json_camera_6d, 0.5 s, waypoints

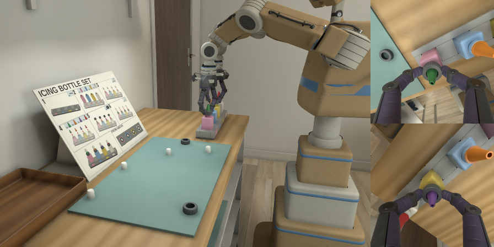R 138 -106 1356, 0 95 30, -89 14 -43, 28, tips 0 -23 146, 0 22 146. L 92 -53 1194, 0 95 30, 65 -23 73, 28, tips 0 22 145, 0 -22 146. Base. Camera 425, 0 -95 -30
{"right": {"position": [0.138, -0.106, 1.356], "rotation": [0.452, 0.270, -0.850, -0.892, 0.140, -0.430], "gripper": 0.028, "thumb": [0.000, -0.023, 0.146], "index": [0.000, 0.022, 0.146]}, "left": {"position": [0.092, -0.053, 1.194], "rotation": [-0.763, -0.195, 0.616, 0.646, -0.231, 0.727], "gripper": 0.028, "thumb": [0.000, 0.022, 0.145], "index": [0.000, -0.022, 0.146]}, "base": [0.000, 0.000, 0.000]}

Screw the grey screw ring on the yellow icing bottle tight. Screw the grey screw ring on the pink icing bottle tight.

{"right": {"position": [0.138, -0.105, 1.355], "rotation": [-0.117, 0.302, -0.946, -0.993, -0.031, 0.113], "gripper": 0.013, "thumb": [0.000, -0.004, 0.139], "index": [0.000, -0.006, 0.135]}, "left": {"position": [0.092, -0.052, 1.194], "rotation": [-0.612, -0.238, 0.754, 0.791, -0.187, 0.583], "gripper": 0.013, "thumb": [0.000, 0.003, 0.138], "index": [0.000, 0.006, 0.134]}, "base": [0.000, 0.000, 0.000]}
